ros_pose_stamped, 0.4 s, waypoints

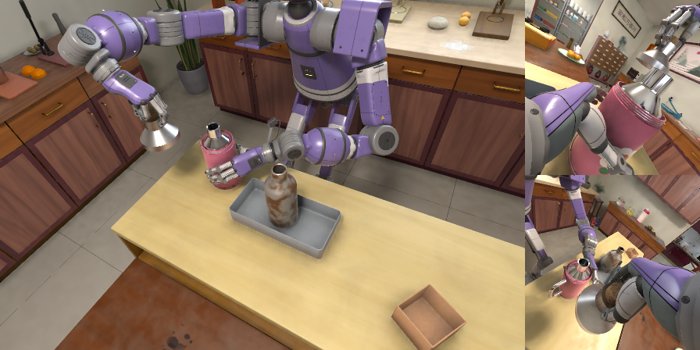R 604 -172 300, 0 0 -100, -17 99 0, 44, tips 15 17 125, 24 76 125, 6 75 125, -10 43 55. L 495 -75 96, 1 -94 -34, -100 2 -8, 96, tips 15 26 115, 21 -120 115, 4 -120 117, -13 -120 113. Base. Camera 1003 462 786, -54 -41 -73, -52 85 -10
right_pose: {position: {x: 0.6038, y: -0.1718, z: 0.3001}, orientation: {x: 0.084, y: -0.996, z: 0.002, w: 0.002}}
right_gripper: {position: 0.0435}
right_thumb: {thumb_x: 0.0147, thumb_y: 0.0170, thumb_z: 0.1247}
right_index: {index_x: 0.0239, index_y: 0.0757, index_z: 0.1254}
right_middle: {middle_x: 0.0060, middle_y: 0.0754, middle_z: 0.1250}
right_ring: {ring_x: -0.0100, ring_y: 0.0434, ring_z: 0.0554}
left_pose: {position: {x: 0.4945, y: -0.0749, z: 0.0961}, orientation: {x: 0.558, y: -0.600, z: 0.424, w: 0.386}}
left_gripper: {position: 0.0960}
left_thumb: {thumb_x: 0.0153, thumb_y: 0.0262, thumb_z: 0.1150}
left_index: {index_x: 0.0213, index_y: -0.1199, index_z: 0.1152}
left_middle: {middle_x: 0.0039, middle_y: -0.1202, middle_z: 0.1166}
left_ring: {ring_x: -0.0125, ring_y: -0.1205, ring_z: 0.1128}
base: {forward: 0.0000, left: 0.0000, turn_left: 0.000}

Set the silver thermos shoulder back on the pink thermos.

right_pose: {position: {x: 0.5016, y: -0.0941, z: 0.3005}, orientation: {x: 0.315, y: -0.949, z: 0.001, w: 0.000}}
right_gripper: {position: 0.0289}
right_thumb: {thumb_x: 0.0164, thumb_y: 0.0371, thumb_z: 0.1206}
right_index: {index_x: 0.0231, index_y: 0.0642, index_z: 0.1235}
right_middle: {middle_x: 0.0060, middle_y: 0.0657, middle_z: 0.1223}
right_ring: {ring_x: -0.0100, ring_y: 0.0430, ring_z: 0.0558}
left_pose: {position: {x: 0.4944, y: -0.0748, z: 0.0961}, orientation: {x: 0.558, y: -0.600, z: 0.424, w: 0.386}}
left_thumb: {thumb_x: 0.0155, thumb_y: 0.0264, thumb_z: 0.1148}
left_index: {index_x: 0.0213, index_y: -0.1199, index_z: 0.1151}
left_middle: {middle_x: 0.0039, middle_y: -0.1209, middle_z: 0.1162}
left_ring: {ring_x: -0.0124, ring_y: -0.1205, ring_z: 0.1126}
base: {forward: -0.0001, left: 0.0000, turn_left: 0.000}
